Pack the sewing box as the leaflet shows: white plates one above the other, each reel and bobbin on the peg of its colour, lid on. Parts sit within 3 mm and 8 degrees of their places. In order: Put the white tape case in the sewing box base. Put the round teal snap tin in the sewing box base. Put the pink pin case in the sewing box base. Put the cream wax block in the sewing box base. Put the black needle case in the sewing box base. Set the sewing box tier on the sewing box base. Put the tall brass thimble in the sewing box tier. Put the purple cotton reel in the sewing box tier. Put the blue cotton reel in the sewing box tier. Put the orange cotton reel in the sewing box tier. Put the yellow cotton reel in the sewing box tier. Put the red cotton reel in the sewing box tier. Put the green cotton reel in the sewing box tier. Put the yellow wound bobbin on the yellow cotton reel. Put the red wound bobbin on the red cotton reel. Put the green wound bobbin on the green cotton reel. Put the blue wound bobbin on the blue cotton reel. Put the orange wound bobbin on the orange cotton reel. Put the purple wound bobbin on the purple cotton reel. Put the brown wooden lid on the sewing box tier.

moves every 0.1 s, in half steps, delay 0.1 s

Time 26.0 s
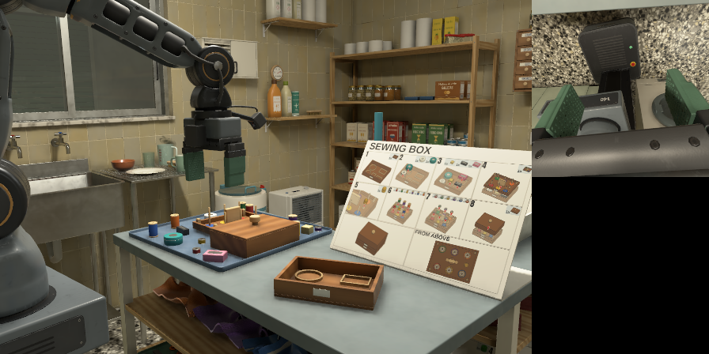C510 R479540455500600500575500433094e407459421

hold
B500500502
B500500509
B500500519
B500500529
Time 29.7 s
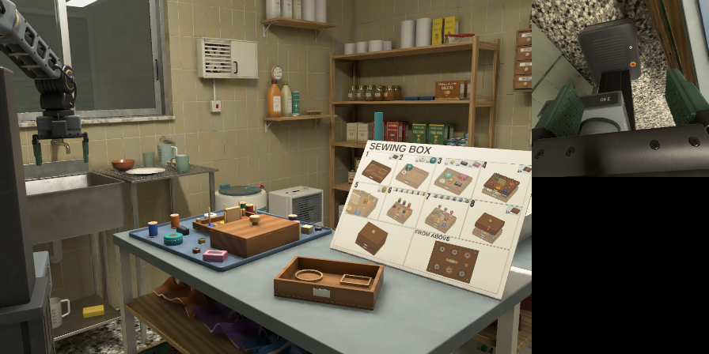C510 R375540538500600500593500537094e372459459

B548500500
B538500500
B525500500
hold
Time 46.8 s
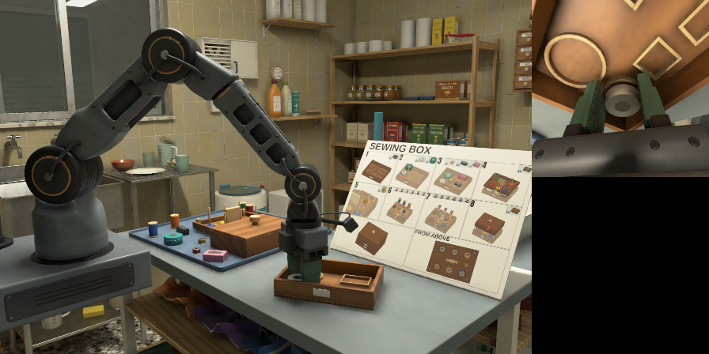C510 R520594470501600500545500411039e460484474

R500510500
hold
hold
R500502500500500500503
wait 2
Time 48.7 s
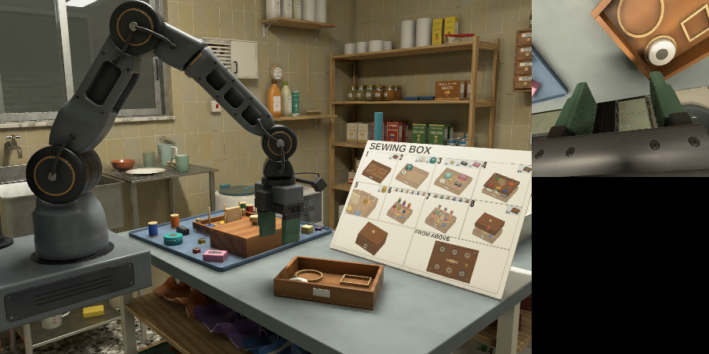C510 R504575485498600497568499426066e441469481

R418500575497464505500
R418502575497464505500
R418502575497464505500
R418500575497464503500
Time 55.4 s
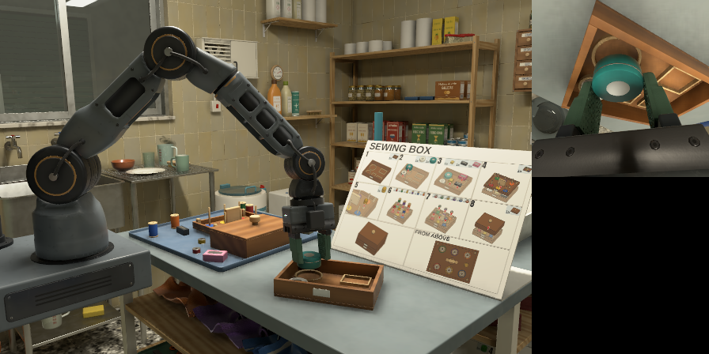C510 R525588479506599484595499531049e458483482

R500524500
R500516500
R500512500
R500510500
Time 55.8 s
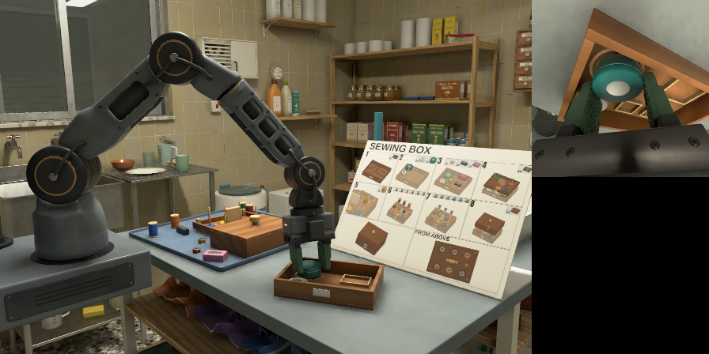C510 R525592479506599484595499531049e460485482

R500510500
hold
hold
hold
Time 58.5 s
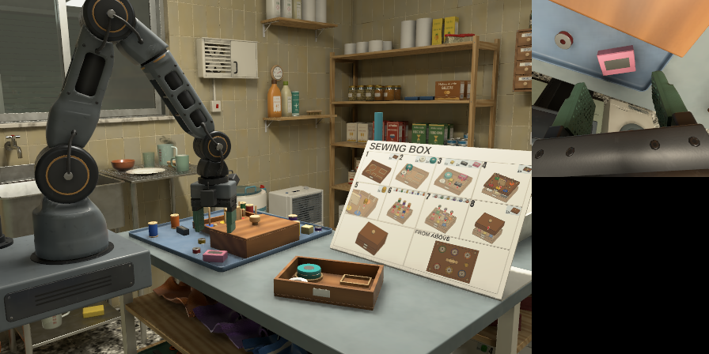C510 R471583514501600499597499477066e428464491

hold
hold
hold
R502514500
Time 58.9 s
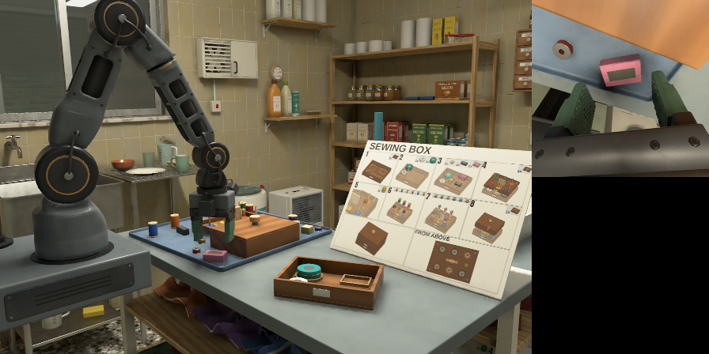C510 R470586514500600500597500477066e429465492

R502526500
R502532500
R502532500
R500530500
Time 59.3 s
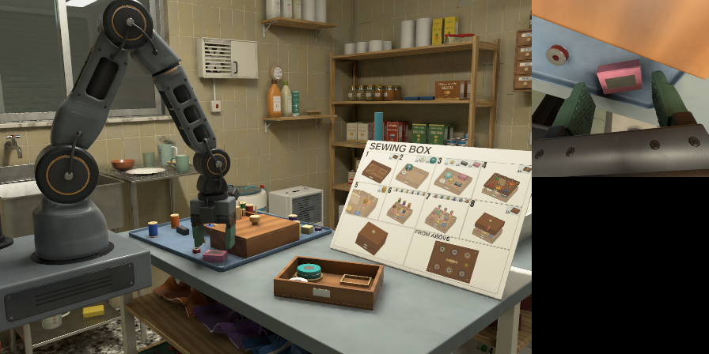C510 R471591514500600500597500477066e434468495

R500524500
R500514500
hold
hold
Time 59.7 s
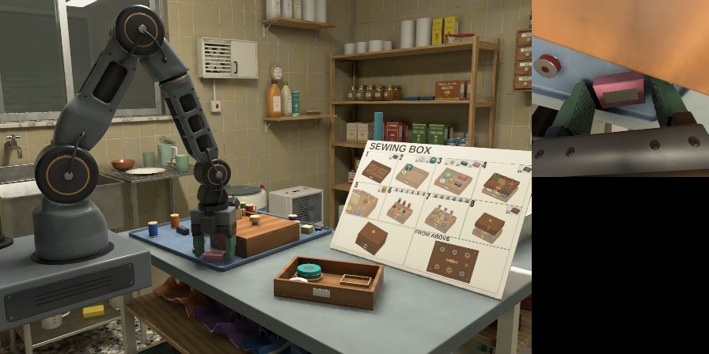C510 R471595514500600500597500477066e437470496

R500500500500500500480
hold
hold
hold
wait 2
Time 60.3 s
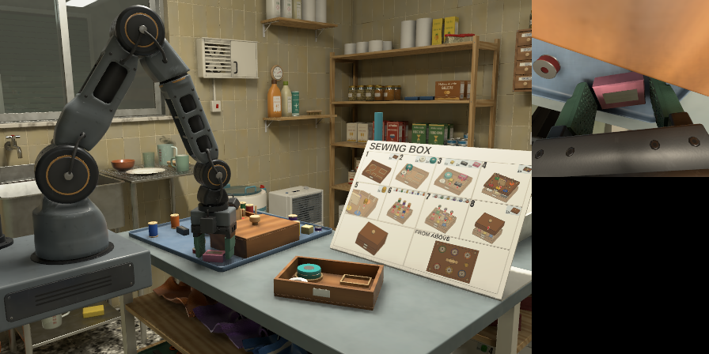C510 R471596514500600500597500477053e437470496

hold
hold
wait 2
R500478500
R502452498
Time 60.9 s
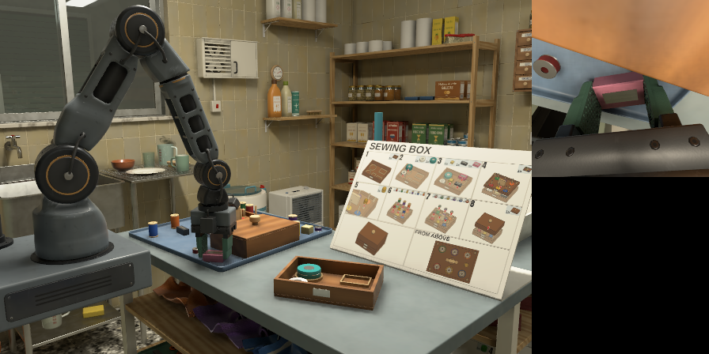C510 R471594514500600500597500477049e436469495

R513430493
R530424485500502500500
R557436471500504500500
R577458459498506500500
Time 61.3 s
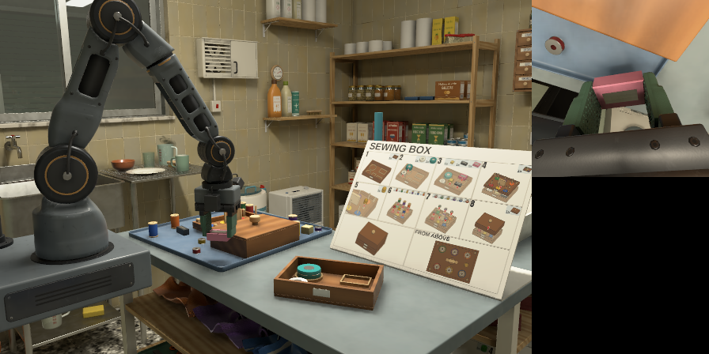C510 R477579510501600501597500476049e427464489

R592478452498506500500
R596490451500504500500
R596496451500504500500
R596498451500504500500
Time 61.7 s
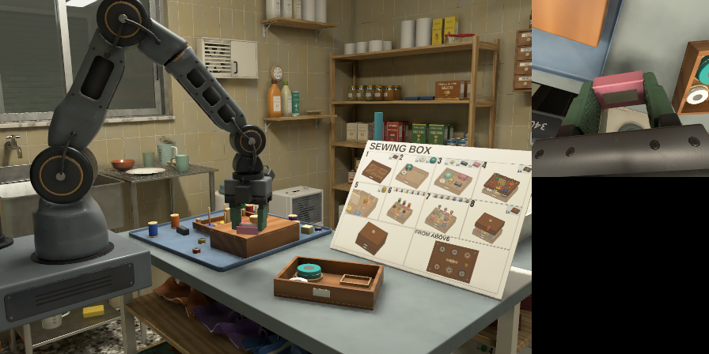C510 R497576500500600501596500472049e437468486

R596500451498504498500
R597502448498506498500
R596502451
R596504451500504498500
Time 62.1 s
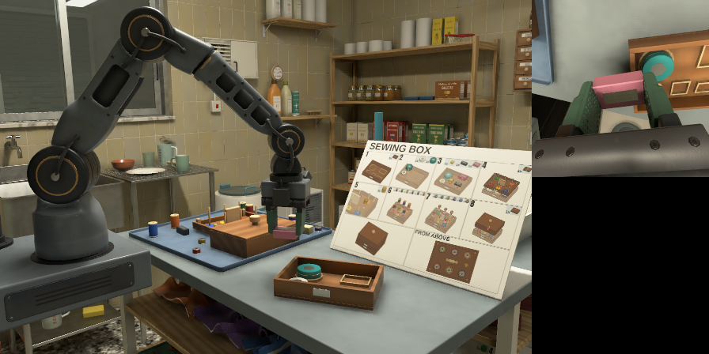C510 R518575489500600500595500469049e450475483

R598506450500506498500
R596510451
R592522452500504500500
R585532455500504500500
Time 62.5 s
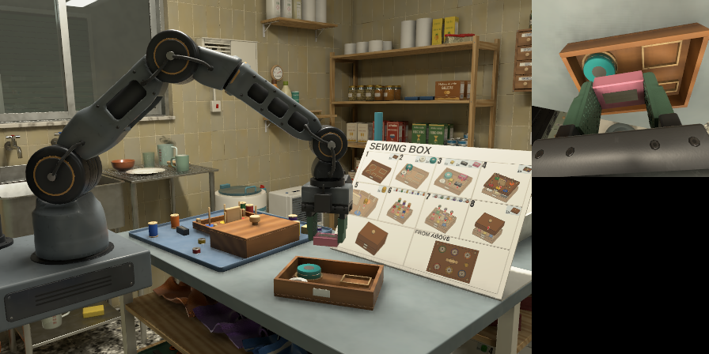C510 R538578479500600500594500466049e463488478

R563542468500504498500
R535544484
R513530495500502498500
hold
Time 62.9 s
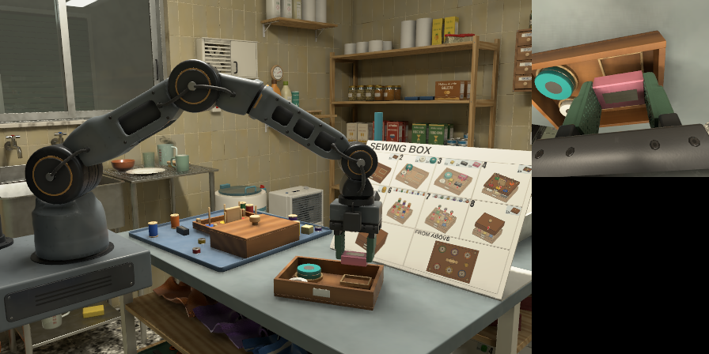C510 R547585474500600500593500464049e470498476

R500502500
hold
hold
R500504500
R500510502
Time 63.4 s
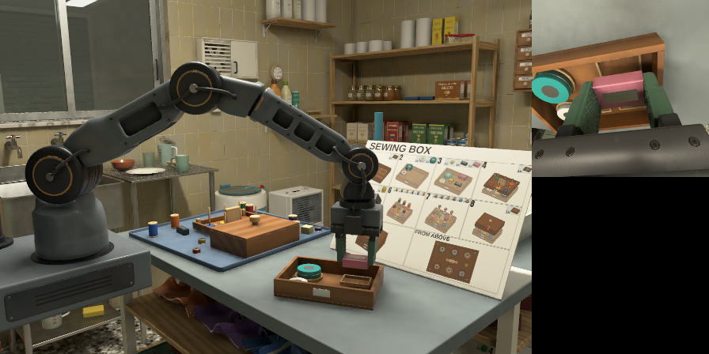C510 R547586474500600500593500464049e471499476

R500520502
R500526500
R500528500
R500524500
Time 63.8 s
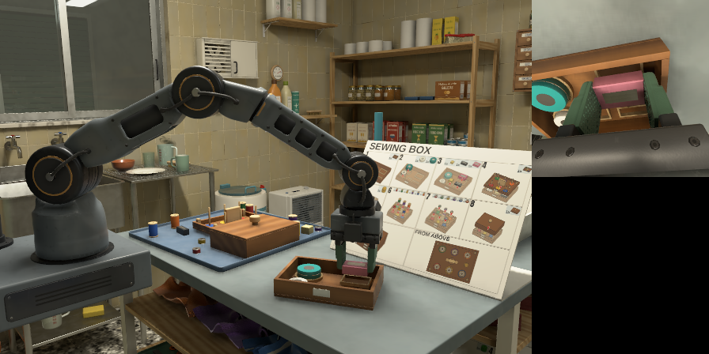C510 R547591474500600500593500464049e472501476

R500518500
R500514500
R500510500
R500508500
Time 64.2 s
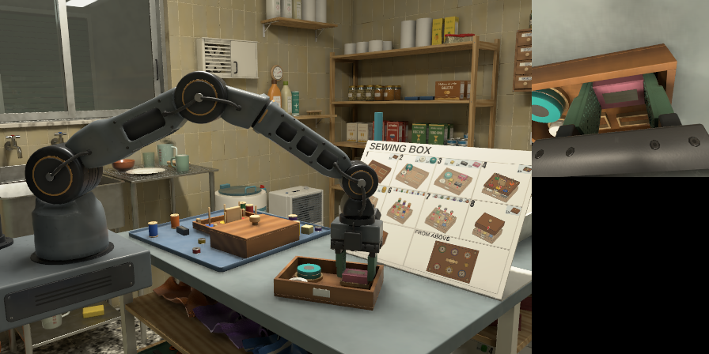C510 R547594474500600500593500464049e473503476

R500506500
hold
hold
R500502500500500500510
R500502500500500500504
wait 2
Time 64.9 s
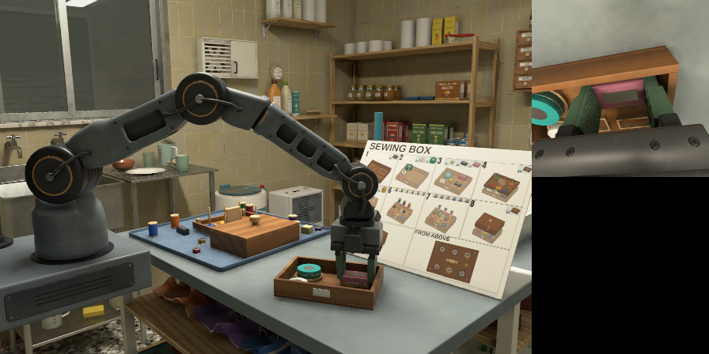C510 R547595474500600500593500464049e473503476

hold
hold
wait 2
R500476500
R499452504
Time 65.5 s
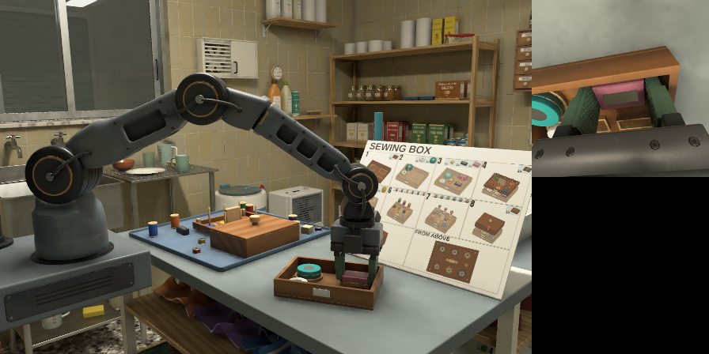C510 R547595474500600500593500464053e473503476

R496438528500504500500
R489438555500506500489
R485454581500506500500
R482472596500506500500
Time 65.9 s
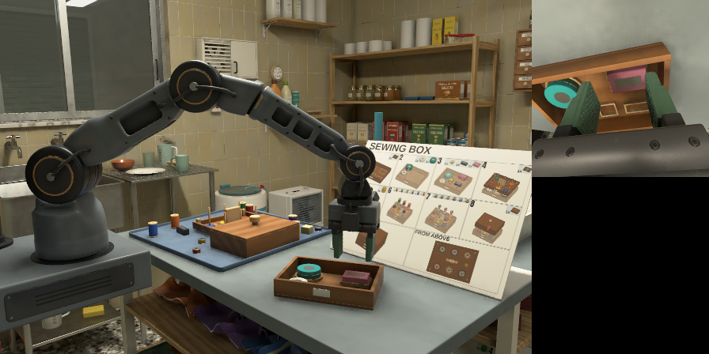C510 R545582482501600500592499461053e468495481

R481486604500508502500
R480492609500508502500
R480498609500508500500
R480500607500506500500
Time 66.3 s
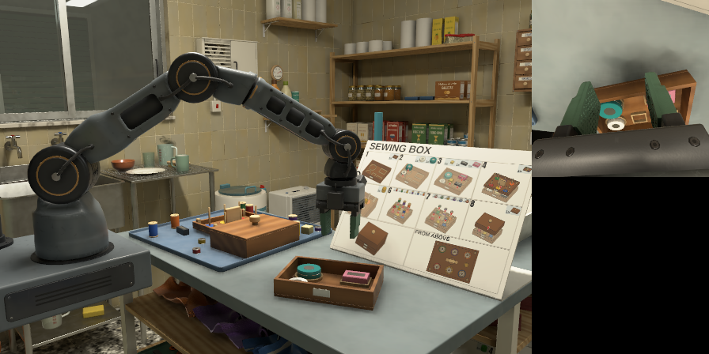C510 R541579505500600500590500456045e466493492

R481500604500506500500
R480502607500508500500
R480502607502508500500
R482500606502506500500
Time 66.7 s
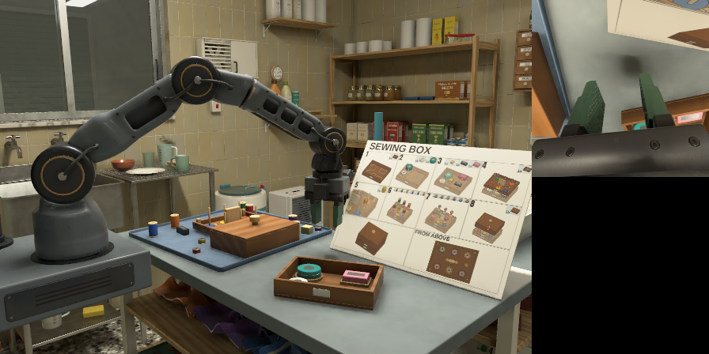C510 R537580528500600499587500451042e464495502

R481498604500506500500
R481502604500508500500
R481508602502508500500
R482516598502506500500
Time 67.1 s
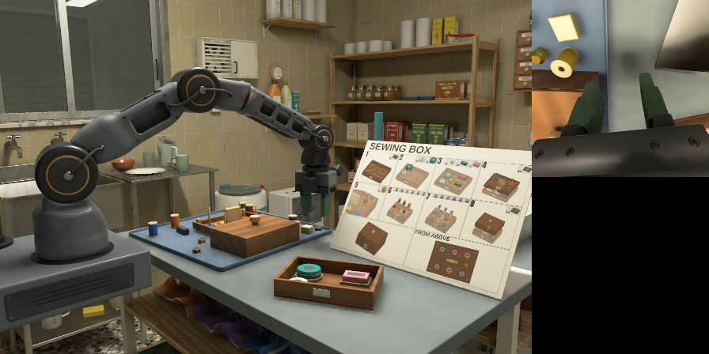C510 R533580550500600500584500446042e463502513

R485526575500504500500
R492534547500504500500
R498524521
R499508506
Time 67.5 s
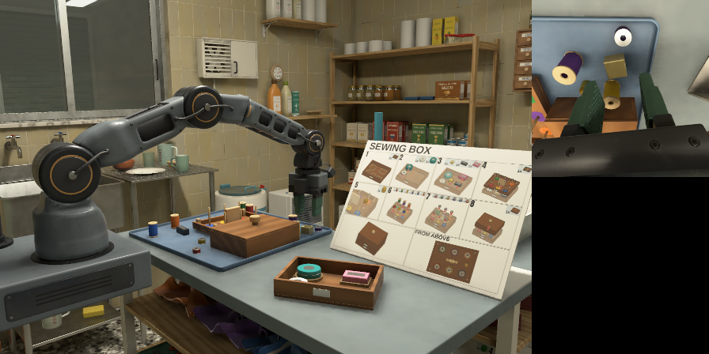C510 R530585564500600499582500443042e463510519

hold
hold
R500512498
R500526498500498500500
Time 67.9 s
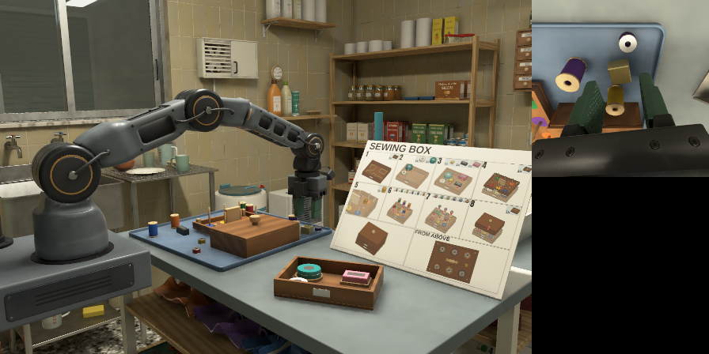C510 R530586565500600500582500443042e463510519

R500534498
R500534500
R498532500
R500524500
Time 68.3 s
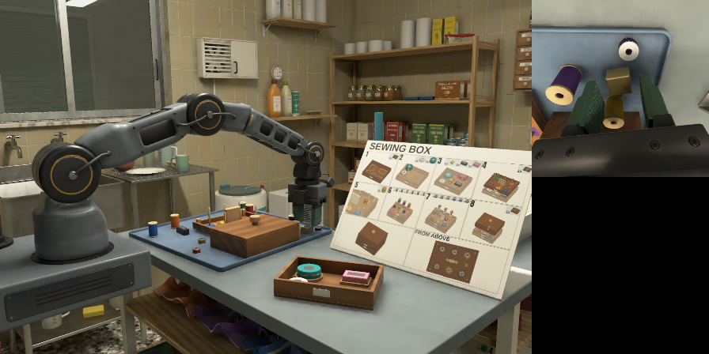C510 R530593564500600500583500444042e464513520

R500514500
hold
hold
R500498500500500500480
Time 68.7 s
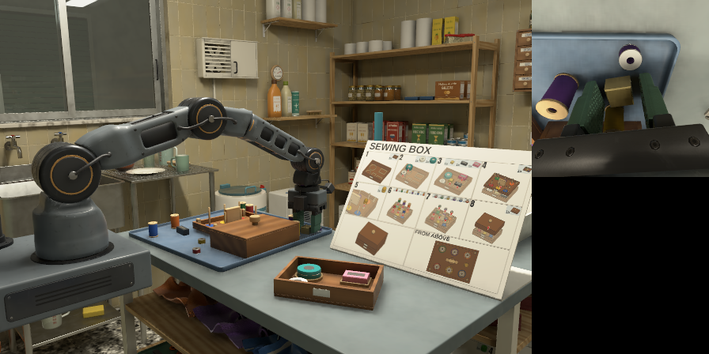C510 R530596565500600500583500444042e464514520

hold
R500500500
hold
hold
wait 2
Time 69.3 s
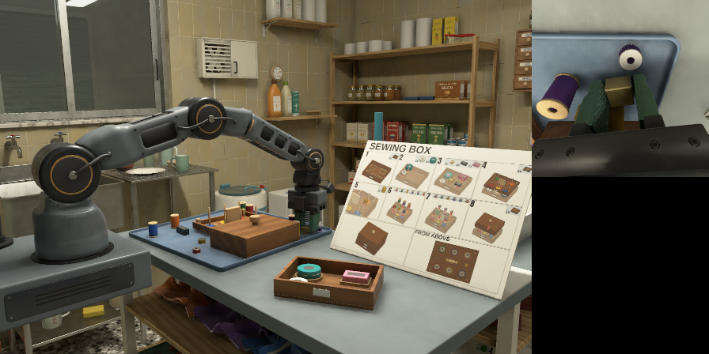C510 R530596565500600500583500444026e464514520

hold
R500500500500500500496
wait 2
R500476500
R500448498
R500422490500498500500
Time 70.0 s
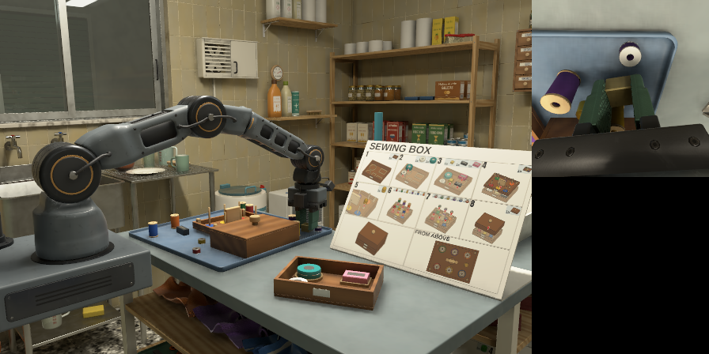C510 R530590564500600500583500444025e464511520

R501414475
R502432440500496500500
R499462408500494500500
R499484390500494502500
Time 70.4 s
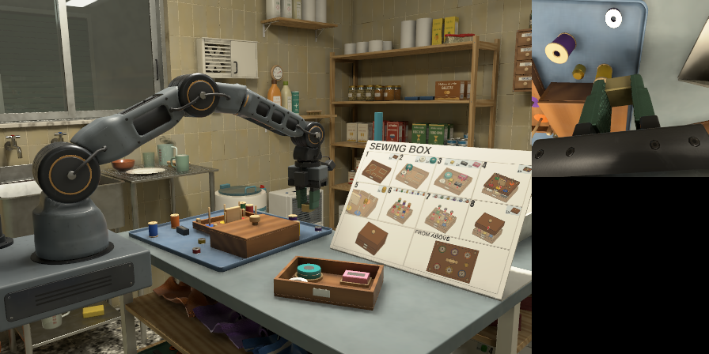C510 R530577553501600500585500447025e461498512

R500494387500494502500
R500498387500492500500
R499500390498492500500
R498500388498494500500
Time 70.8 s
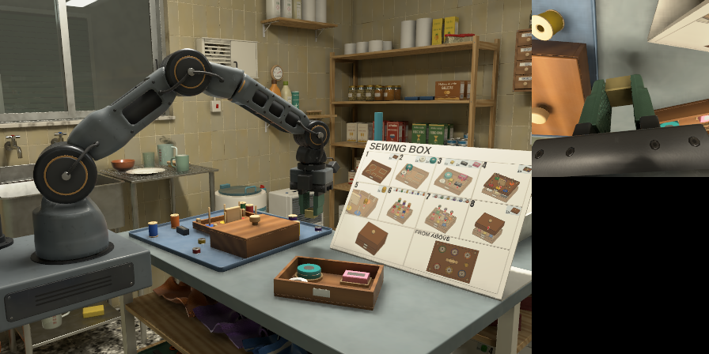C510 R530576528500600501587500451025e459488500

R500500387500494500500
R500500387500494500500
R499500390500494500500
R501500389498494500500
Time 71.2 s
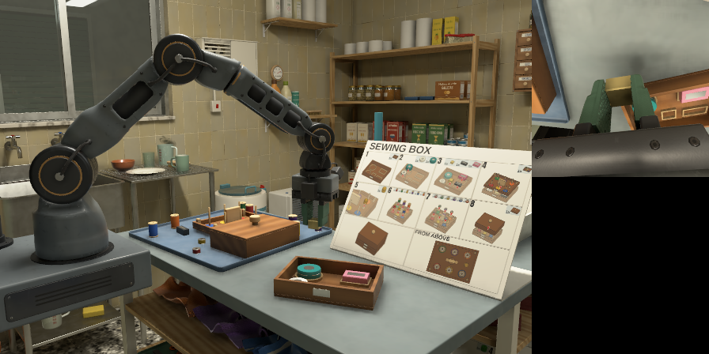C510 R530576504500600501589500455025e458483489

R500500387498494500500
R500504387500494500500
R499508392500494500500
R499518392500494500500
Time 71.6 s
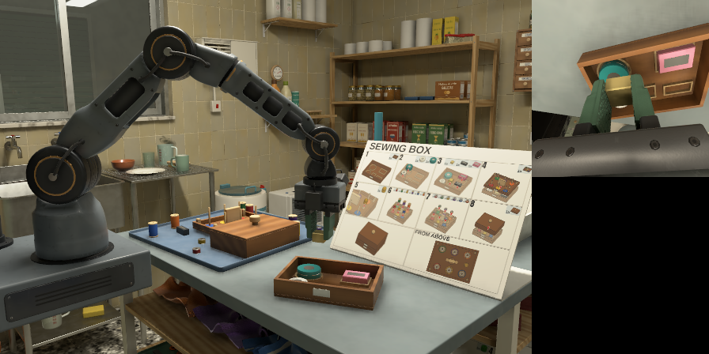C510 R530577480500600501591500460025e458482479

R501530398498494500500
R501542426498494500500
R501544457
R500528482500498498500
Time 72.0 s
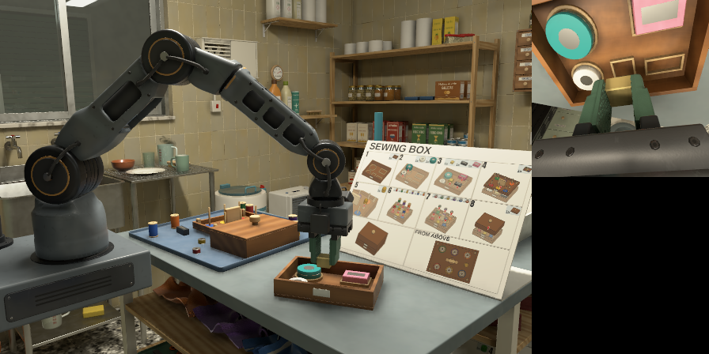C510 R530585464500600501593500463025e461486471

hold
R498500500
hold
hold
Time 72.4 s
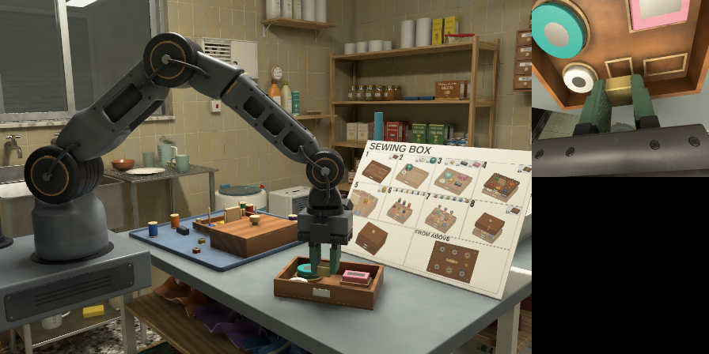C510 R530586463501600500593499464025e461486471

R502504502
R502510502498500500500
R500518502
R500524502
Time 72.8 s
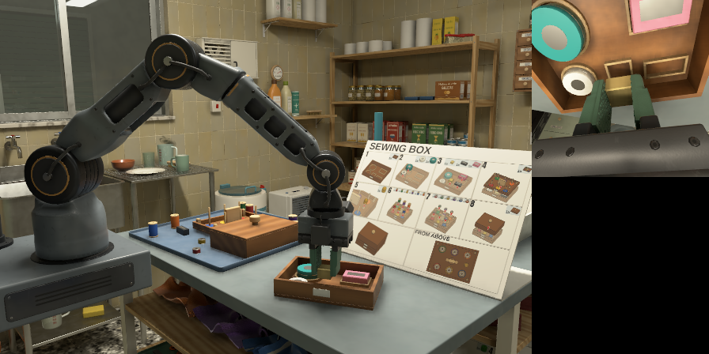C510 R530588463501600500593499464025e462487471

R500528500
R500526500
R500518500
R500512500
